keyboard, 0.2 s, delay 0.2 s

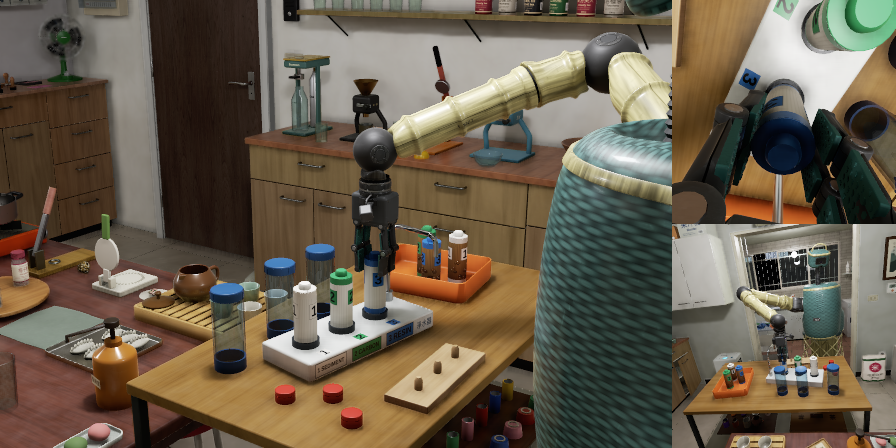R 73 570 1585, 0 100 1, -84 0 55, 41. Base. Camera 1616, 0 29 96, 100 1 0

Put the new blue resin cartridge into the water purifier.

> f9 x40
